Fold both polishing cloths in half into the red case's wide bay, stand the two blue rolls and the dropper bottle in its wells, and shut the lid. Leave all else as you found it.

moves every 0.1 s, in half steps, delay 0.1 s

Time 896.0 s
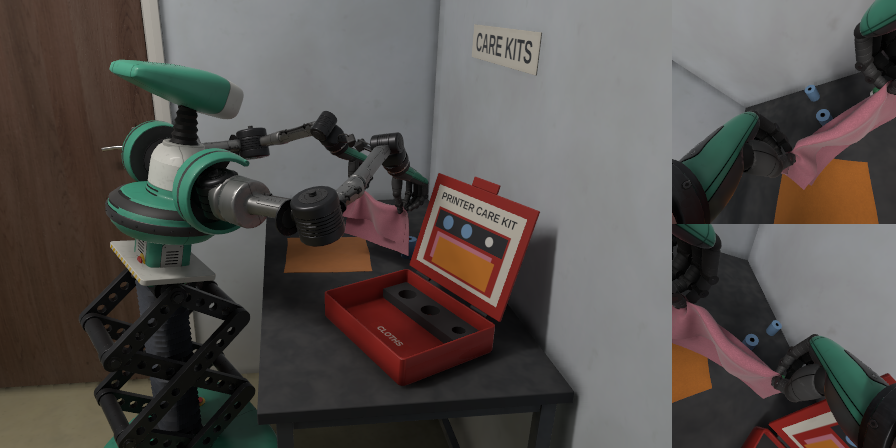C522 R545628599498600502570500571000t520538624i522553622m505546616r489542610l478545601e491599506 L517628634502600498417501445000t518462625i520448621m505455616r489458611l478455601e435604678

hold
hold
hold
R498498502
hold
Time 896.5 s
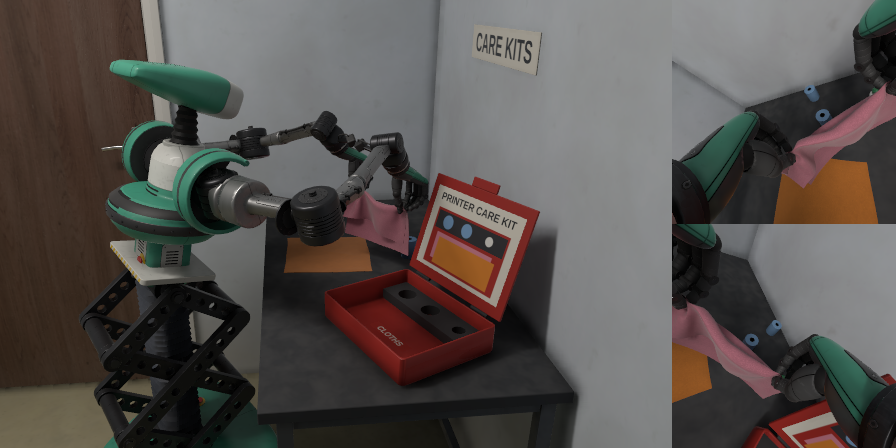C522 R545628599498600502570500571000t520538624i522553622m505546616r489542610l478545601e491599506 L517628634502600498417501445000t518462625i520448621m505455616r489458611l478455601e435604678

hold
hold
hold
hold
B499499500
B498497499
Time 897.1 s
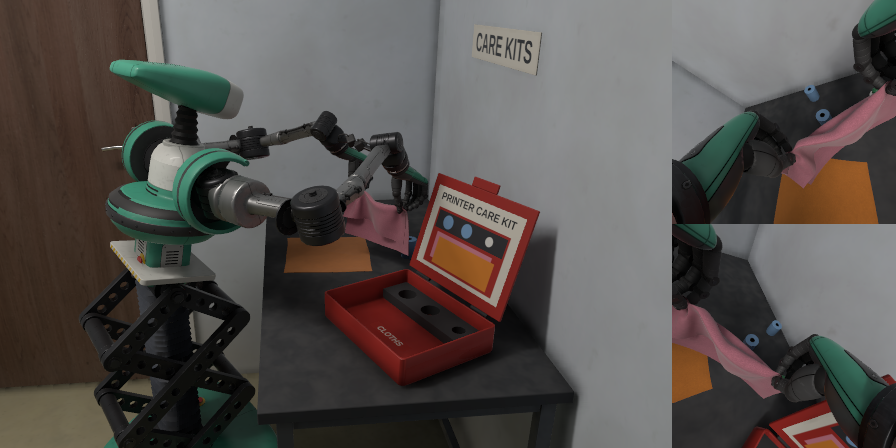C522 R545628599498600502570500571000t520538624i522553622m505546616r489542610l478545601e491599506 L517628634502600498417501445000t518462625i520448621m505455616r489458611l478455601e435604678

B497496499
hold
hold
hold
B499499500
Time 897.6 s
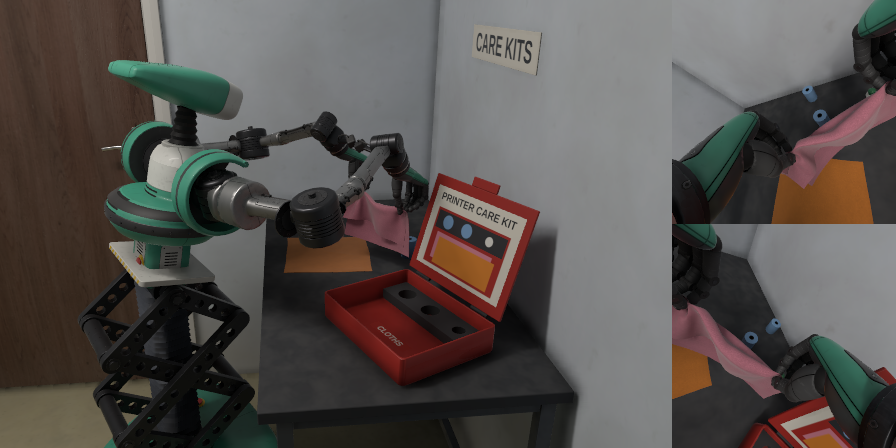C522 R545628597498600502571500571000t520538624i522553622m505546616r489542610l478545601e491599505 L517628632502600498417501445000t518462625i520448621m505455616r489458611l478455601e436604676

hold
B499498499
hold
L500500502 B499498499
B498498499
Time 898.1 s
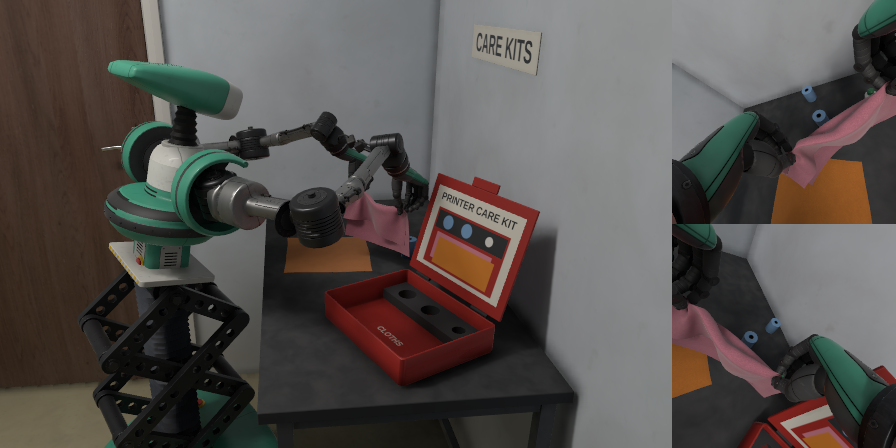C522 R545628596498600502571500571000t520538624i522553622m505546616r489542610l478545601e491599504 L517628631502600498416501445000t518462625i520448621m505455616r489458611l478455601e436604675

B498497499
B498497499
B498497499
B497497499
B497497499
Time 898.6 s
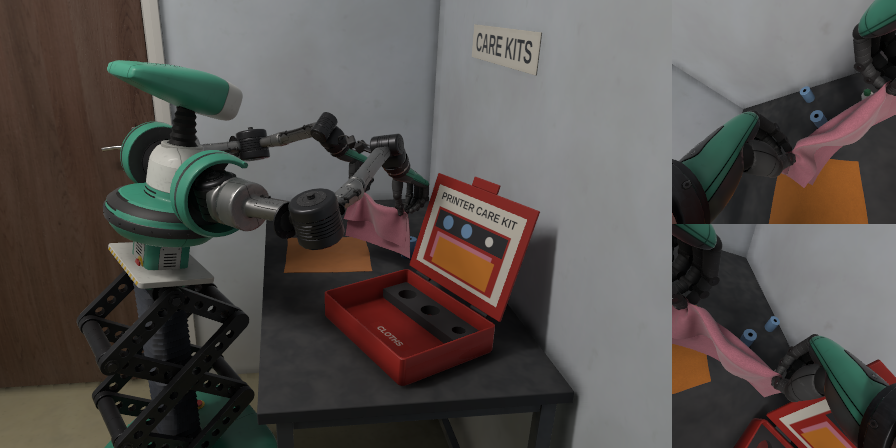C522 R545628594498600502571500570000t520538624i522553622m505546616r489542610l478545601e491599501 L517628629502600498416501445000t518462625i520448621m505455616r489458611l478455601e436604673

B497496499
B497496498
B497496498
B497496498
B497496499
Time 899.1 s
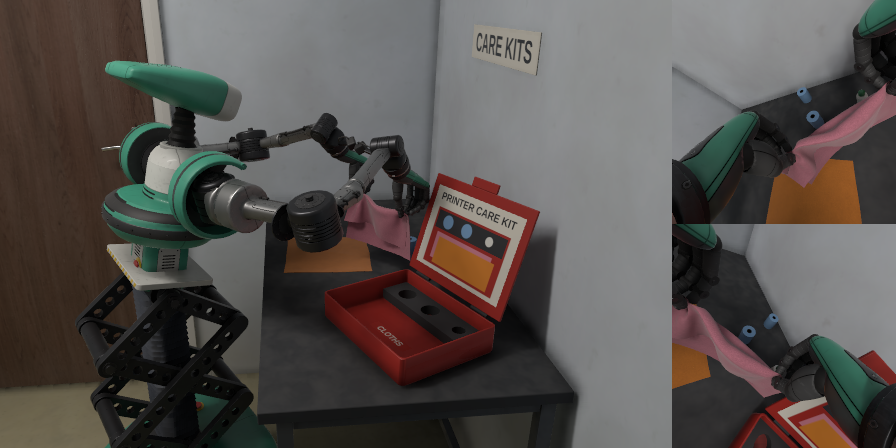C522 R545628590498600502571500570000t520538624i522553622m505546616r489542610l478545601e490599498 L517628626502600498416501446000t518462625i520448621m505455616r489458611l478455601e436604671

Rl499499501 B497496499
B497496498
B497495498
B496495498
B496495499
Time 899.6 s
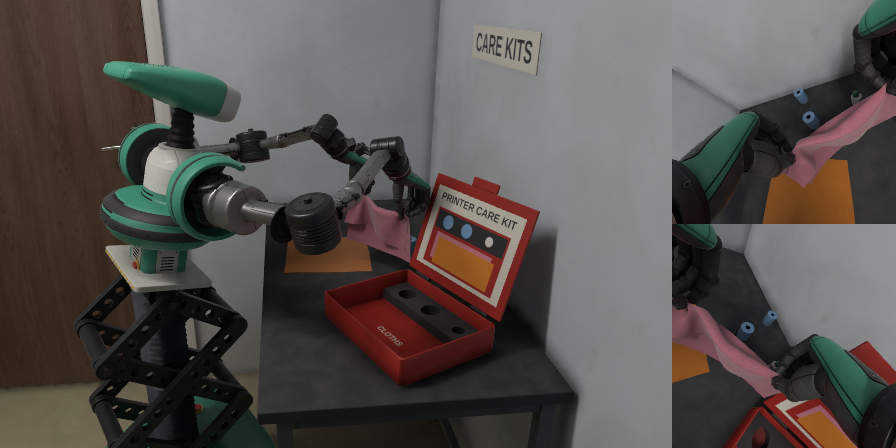C522 R545628587498600502572500570000t520538624i522553622m505546616r489542610l477544602e490599495 L518628622502600498416501446000t518462625i520448621m505455616r489458611l478455601e437604667

B496496498
B497495498
B497495498
B497495499
B497496499
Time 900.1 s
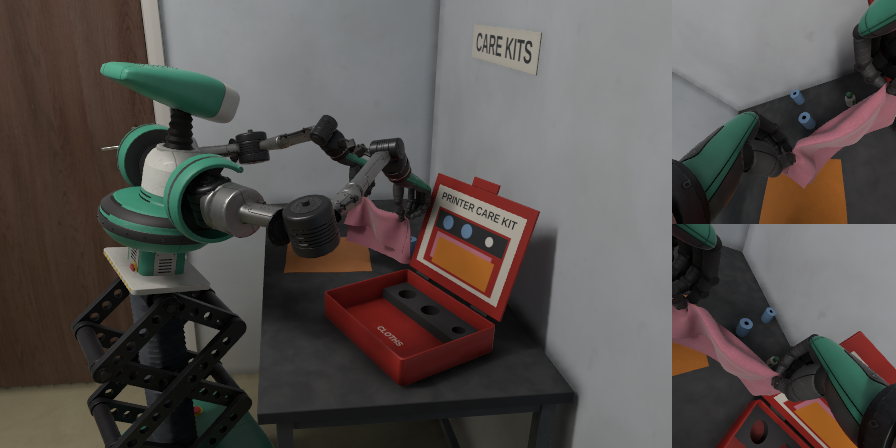C522 R545628583498600502572500569000t520538624i522553622m505546616r489542610l477544602e489599491 L518628618502600498415501447000t518462625i520448621m505455616r489458611l478455601e437604664

B497496499
B497496498
B496496498
B497496498
B497496499
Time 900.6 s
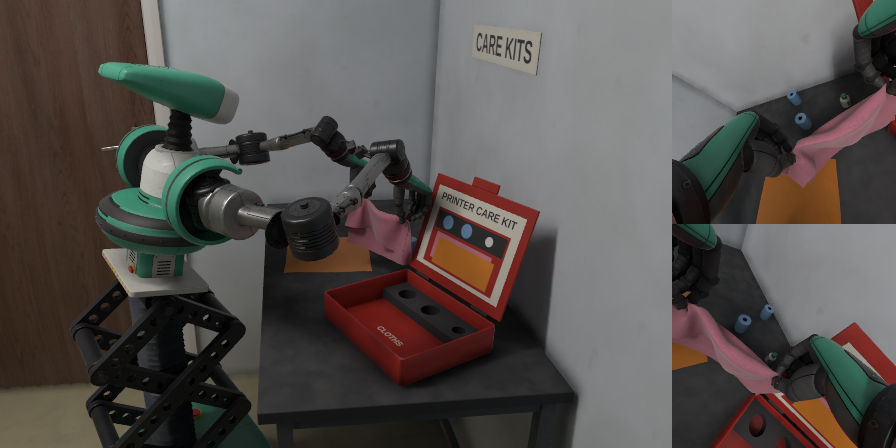C522 R545628579498600502573500569000t520538624i522553622m505546616r489542610l477544602e488599488 L518628615502600498415501447000t518462625i520448621m505455616r489458611l478455601e438604661

B498496499
B497497499
B498497499
B498497499
B498497499
